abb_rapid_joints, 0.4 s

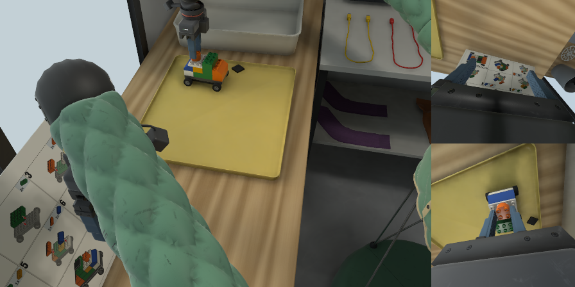R joints 118 51 -119 95 -74 82 46, 822 -367 111, 0 0 -100, -13 -99 0, 30. L joints 119 51 -99 96 109 -101 45, 774 322 288, 0 0 -100, 0 100 0, 110. Torso joints 452. Camera 539 631 780, 15 -67 -73, -98 -20 -3
T_ROB_R: MoveAbsJ [118.2,51.4,-118.7,94.9,-73.7,82.4,45.6], vmax, fine, tool0;
T_ROB_R: g_MoveTo 29.5;
T_ROB_L: MoveAbsJ [118.6,51.3,-99.0,95.9,108.8,-101.3,45.1], vmax, fine, tool0;
T_ROB_L: g_MoveTo 110.0;
Set_torso [451.7];

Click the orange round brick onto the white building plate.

T_ROB_R: MoveAbsJ [117.4,51.5,-118.8,94.9,-74.2,81.7,45.5], vmax, fine, tool0;
T_ROB_R: g_MoveTo 17.8;
T_ROB_L: MoveAbsJ [118.5,51.2,-99.0,95.7,108.8,-101.3,45.0], vmax, fine, tool0;
